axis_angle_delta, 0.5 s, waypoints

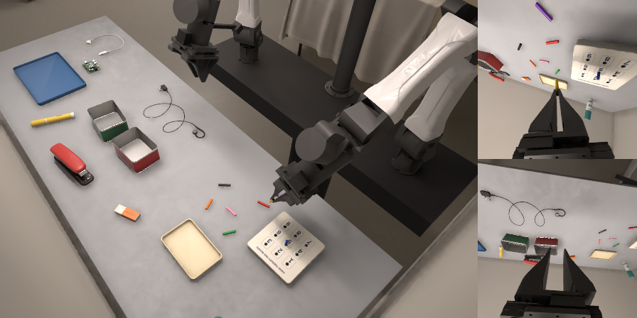R 339 -173 193, 40 1 -92, -3 100 0, 24. L 407 182 108, 62 -30 -73, -3 92 -40, 5. Camera 750 452 751, -42 -48 -77, -76 65 1

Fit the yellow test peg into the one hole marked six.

right position: 0.0 0.0 0.0; rotation: 0.26 -0.59 -0.77 0.1; gripper: 2.4
left position: 1.6 3.6 -1.8; rotation: 0.74 -0.60 -0.31 24.4; gripper: 0.0
